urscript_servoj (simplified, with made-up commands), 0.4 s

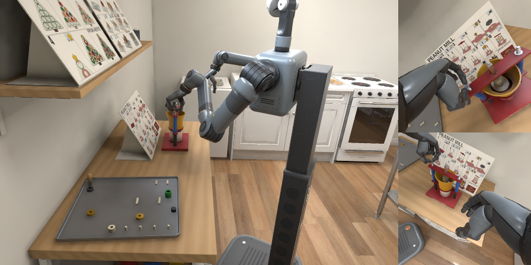R joints 24 72 -20 116 88 -73 13, 514 -255 273, -32 13 -94, 83 51 -21, 40, tips 17 18 124, 26 75 125, 6 75 124, -15 75 121. L joints 29 12 -40 105 -7 -105 70, 559 60 226, 1 -1 -100, -90 -44 0, 2, tips 17 -31 108, 25 -56 109, 6 -44 65, -13 -42 57. Torso joints 840. Base. Camera -257 1271 739, 44 -81 -40, -87 -49 3
right: servoj([0.4156, 1.2628, -0.3470, 2.0224, 1.5418, -1.2709, 0.2251])
right: rq_move(149)
right: set_thumb([0.017, 0.018, 0.124])
right: set_index([0.026, 0.075, 0.125])
right: set_middle([0.006, 0.075, 0.124])
right: set_ring([-0.015, 0.075, 0.121])
left: servoj([0.5010, 0.2162, -0.7054, 1.8387, -0.1271, -1.8358, 1.2224])
left: rq_move(249)
left: set_thumb([0.017, -0.031, 0.108])
left: set_index([0.025, -0.056, 0.109])
left: set_middle([0.006, -0.044, 0.065])
left: set_ring([-0.013, -0.042, 0.057])
set_torso([0.840])
set_base([0.000, 0.000, 0.0000])

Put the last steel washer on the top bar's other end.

right: set_middle([0.006, 0.074, 0.124])
right: set_ring([-0.015, 0.076, 0.121])
left: servoj([0.4902, 0.2178, -0.7124, 1.8283, -0.1326, -1.8169, 1.2298])
left: rq_move(255)
left: set_thumb([0.018, -0.036, 0.106])
left: set_index([0.025, -0.052, 0.107])
left: set_ring([-0.013, -0.042, 0.058])
set_base([0.000, 0.000, -0.0003])
